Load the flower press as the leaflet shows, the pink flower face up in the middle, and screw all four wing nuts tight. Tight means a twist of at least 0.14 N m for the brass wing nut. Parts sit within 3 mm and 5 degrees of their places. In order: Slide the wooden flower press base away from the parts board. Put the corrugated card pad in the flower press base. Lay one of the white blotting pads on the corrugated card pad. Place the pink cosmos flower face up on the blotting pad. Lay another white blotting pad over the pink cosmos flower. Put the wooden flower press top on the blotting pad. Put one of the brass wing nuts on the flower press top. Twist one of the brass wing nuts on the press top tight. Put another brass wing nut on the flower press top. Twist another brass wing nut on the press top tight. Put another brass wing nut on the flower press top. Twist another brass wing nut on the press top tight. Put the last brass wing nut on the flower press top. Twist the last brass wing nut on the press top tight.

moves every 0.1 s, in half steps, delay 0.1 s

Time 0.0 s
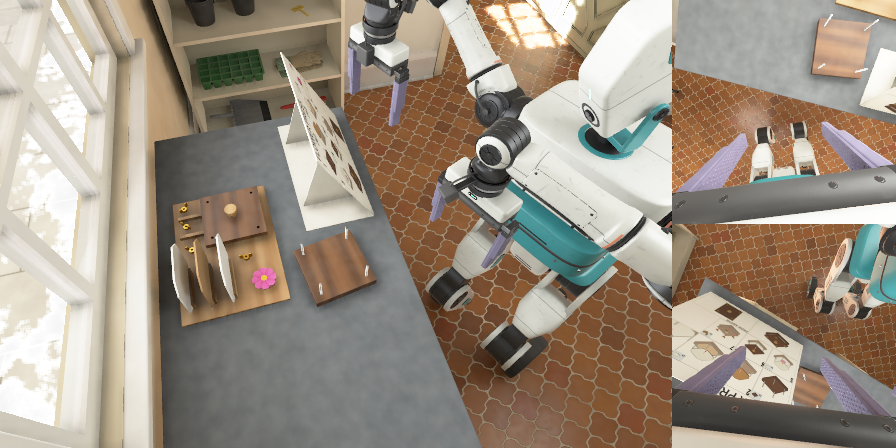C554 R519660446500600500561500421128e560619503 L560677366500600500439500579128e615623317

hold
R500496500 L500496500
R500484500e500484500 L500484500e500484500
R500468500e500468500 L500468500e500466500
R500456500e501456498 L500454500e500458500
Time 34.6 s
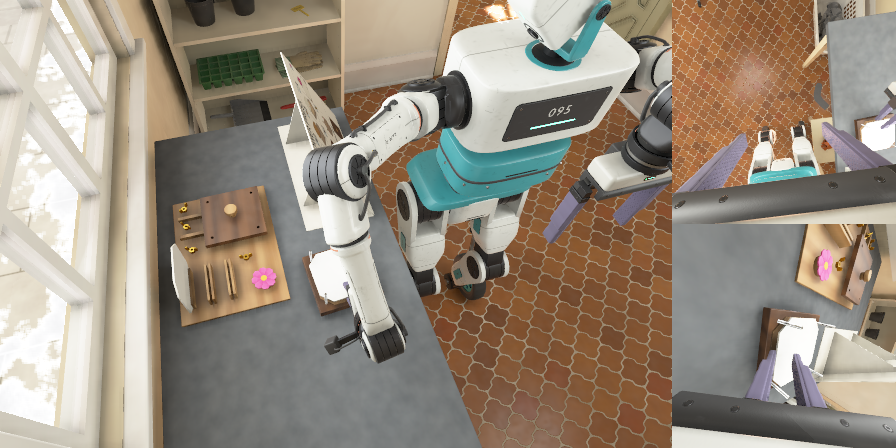C554 R505722359481571568477429567028e499617358 L606651355500600500403500474128e673597387

R496438489496500500500
R484434497494502499513e468462540
R463448507486500496500e443466564
R443468517478500494500e417484591
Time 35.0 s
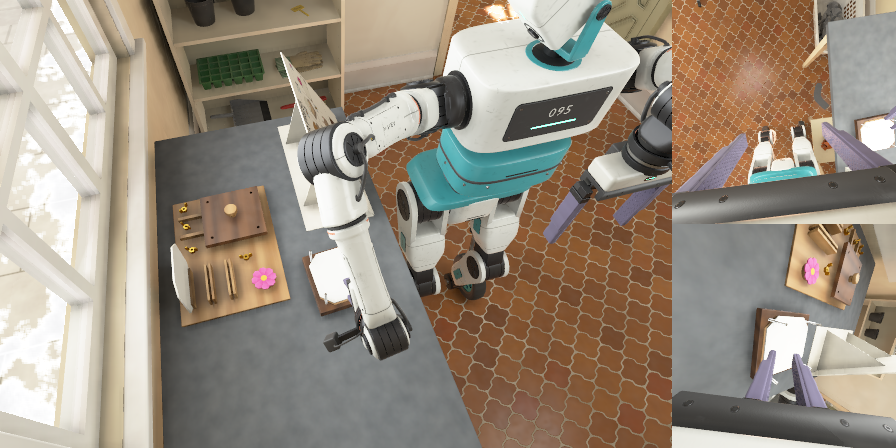C554 R505709356482573566477432569028e495610363 L606651355500600500403500474128e673596387

R435482520475500493526e416494604
R433494519475500493500e441484596
R433500519474500494500e472462584
R428504521474500494511e488450583
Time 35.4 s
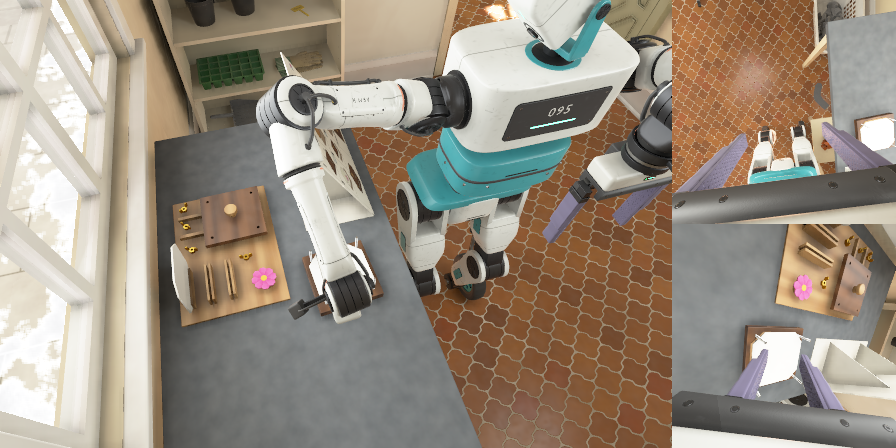C554 R491705360487585551473447581054e479606384 L606651355500600500403500474128e673596387

R420510524470500493500e493452590
R412518527466500493505
R407528529464500492500
R406536531462500491500
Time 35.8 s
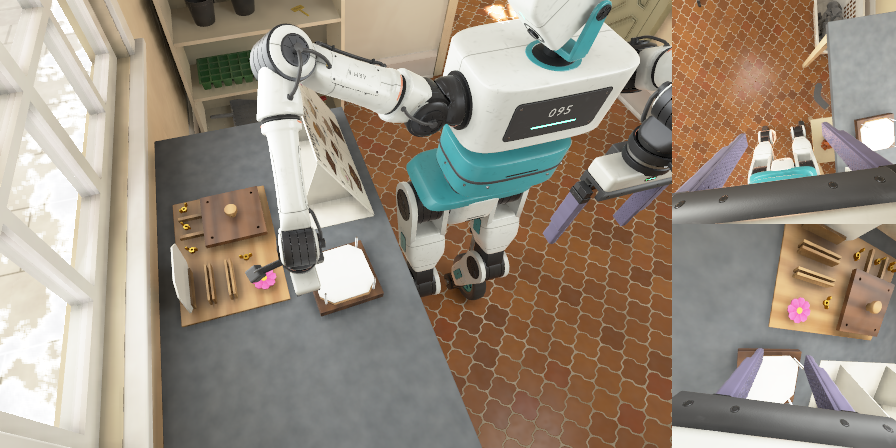C554 R475707365492595529471470591070e477597404 L606651355500600500403500474128e673597387

R407546529464500492500
R415548526468500494500
R450530516482500496500
hold
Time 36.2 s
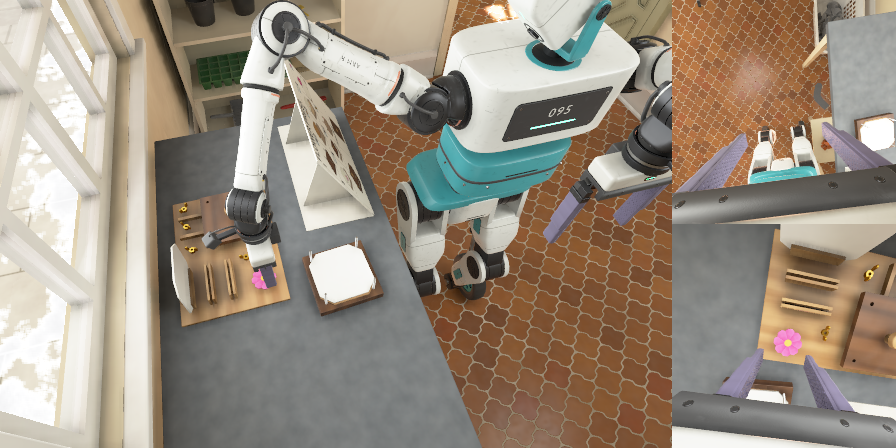C554 R455717370500600502470498595070e474598421 L606651355500600500403500474128e673597387

R499500502
hold
R499506502
R500522500500504500500
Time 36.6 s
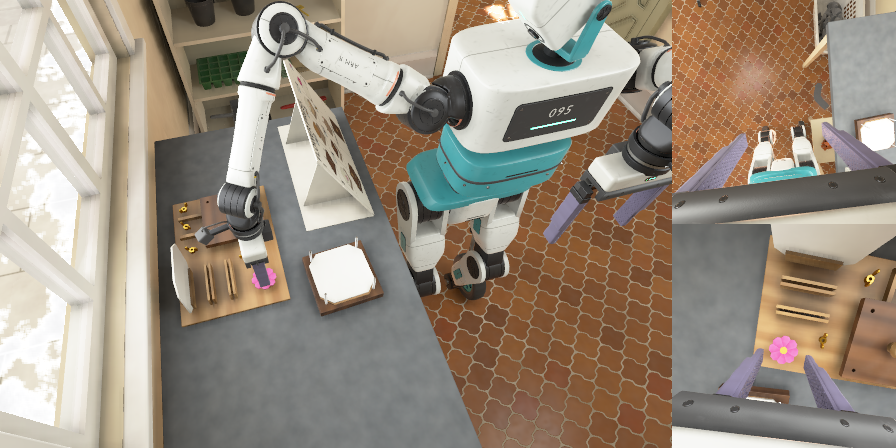C554 R453718371500600500469500595070e474599422 L606651355500600500403500474128e673597387

R501538498500506500500
R498538499500506500500
R498530499
R500524500
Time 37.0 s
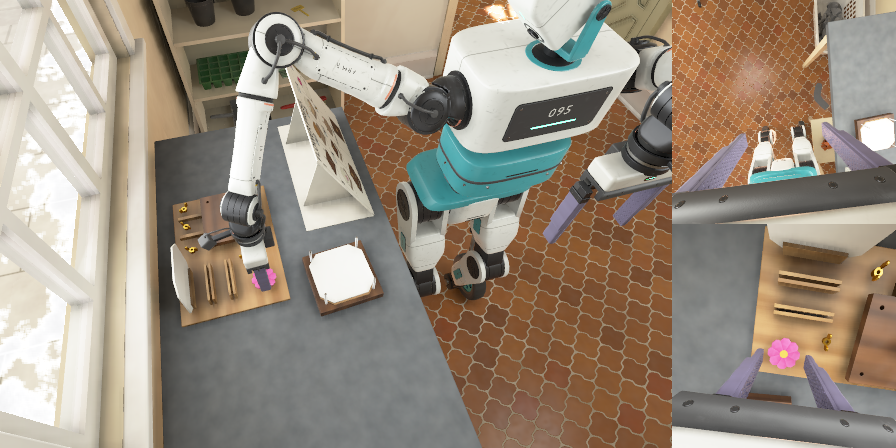C554 R453724371500600500473500596070e472602419 L606651355500600500403500474128e673597387

R502522501
R500512500
R500504500
hold
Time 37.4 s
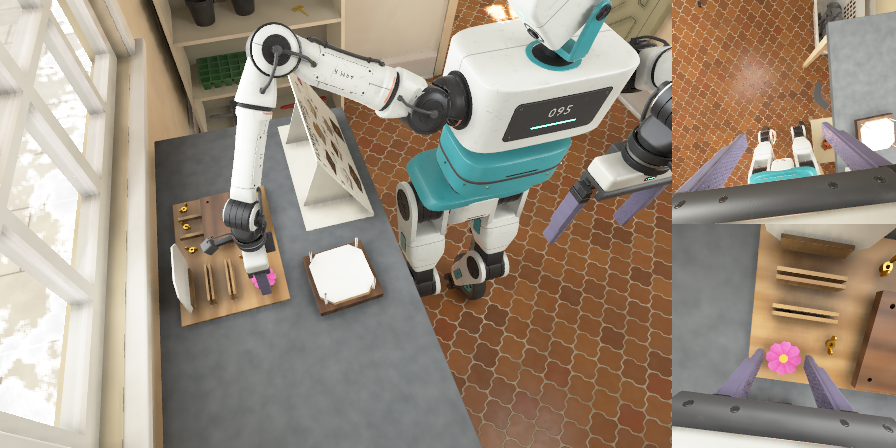C554 R453729371500600500473500596070e471604417 L606651355500600500403500474128e673597387

R500500500500500500497
hold
hold
hold
R500500500500500500497
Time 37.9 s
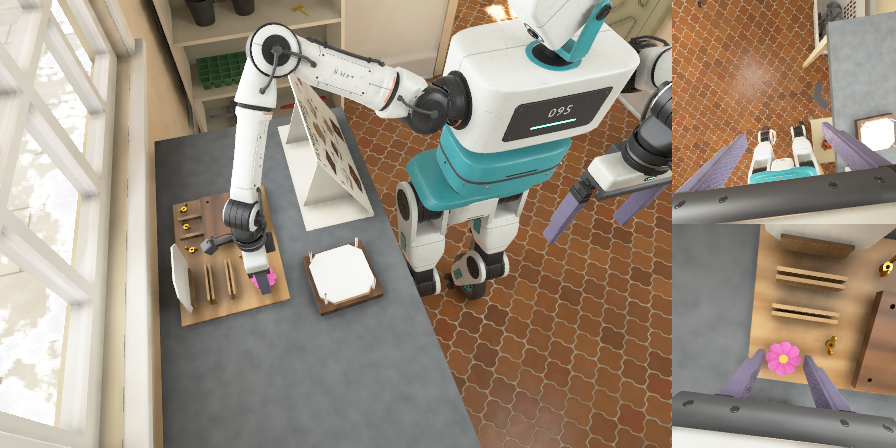C554 R453729371500600500473500596067e471604417 L606651355500600500403500474128e673597387

hold
R500500500500500500497
hold
R500500500500500500497
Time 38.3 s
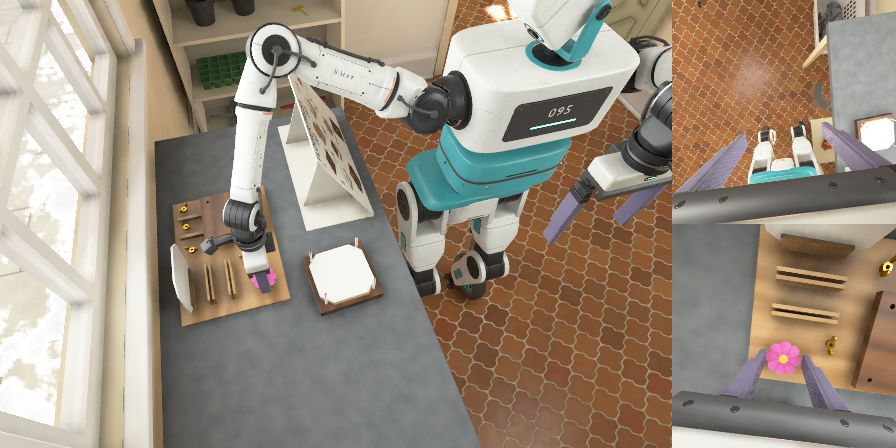C554 R453729371500600500473500596061e471605417 L606651355500600500403500474128e673597387

hold
R500500500500500500497
hold
hold
R500500500500500500497
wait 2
R503466499500498500500
R511434501500494500500
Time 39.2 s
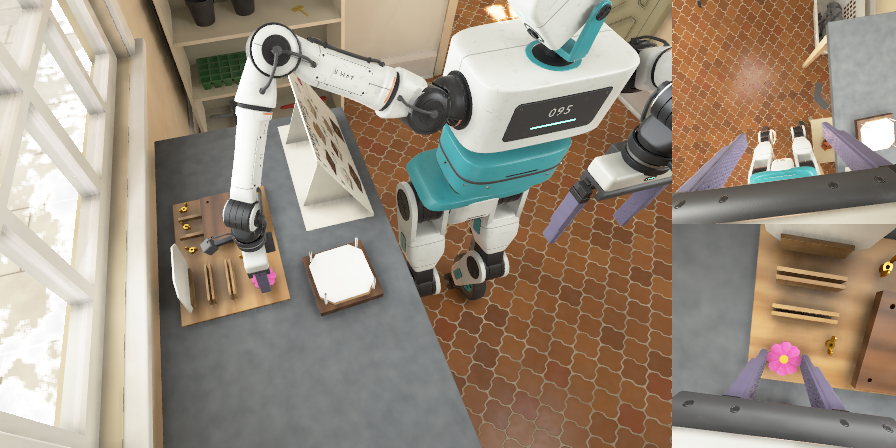C554 R453729371500600500473500596057e471605417 L606651355500600500403500474128e673597387

R539424503500482500500
R567430503500466500500e528456540
R590444505500454500500e529460538
R608458506501446498500e527466528
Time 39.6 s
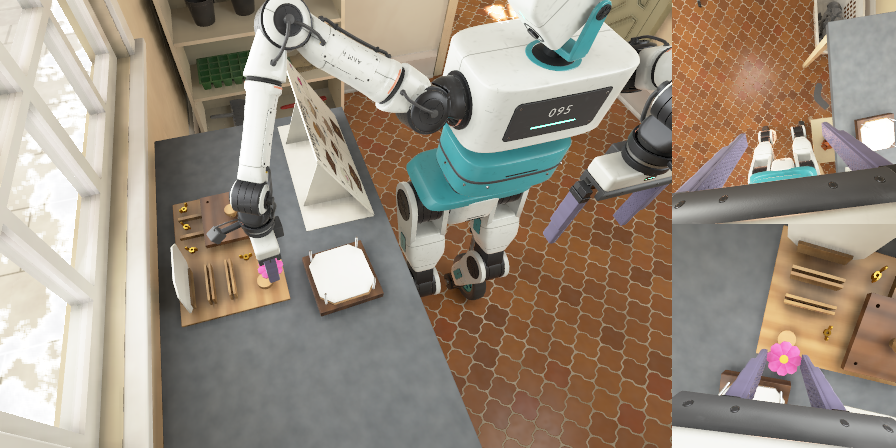C554 R461714371500600500460500591057e476595424 L606651355500600500403500474128e673596387

R616474506501440498500e520476514
R619490505501438498500e511486501
R619514505501440498500e499500478
R608528505501446498500e490510460
